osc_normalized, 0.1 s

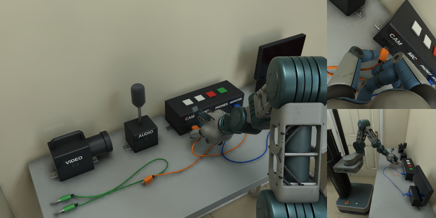R 613 57 52, 73 7 -68, 4 -100 -5, 15, tips 0 -19 157, -15 0 129, 0 15 156, 22 0 97. Base. Camera -98 526 785, 72 -34 -60, -44 -90 -2

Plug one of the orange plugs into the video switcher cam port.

[0.025, 0.004, 0.001, -0.020, -0.014, -0.030, 1.00, 0.000, 0.000, 0.000, 0.000, 0.000, 0.000, 0.000, 0.000, 0.000, 0.000, 0.000, 0.000, 0.000, 0.000, 0.000]
